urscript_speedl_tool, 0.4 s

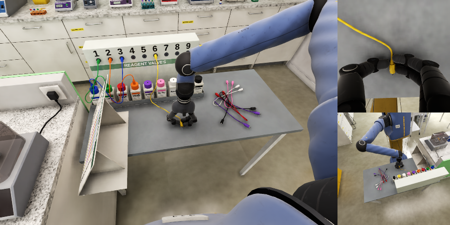R 68 705 512, 0 100 -1, 100 0 5, 8, tips 0 -21 159, 15 6 161, -15 14 160. Base. Camera 1508, 0 77 64, 100 0 0

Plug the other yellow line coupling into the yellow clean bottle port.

speedl(in_tool([-0.002, 0.002, -0.019, 0.00, 0.00, 0.00]), a=5)
rq_move(255)
set_thumb([0.000, 0.019, -0.009])
set_index([0.000, -0.014, -0.009])
set_middle([0.000, -0.018, -0.008])
set_base([0.000, 0.000, 0.000])
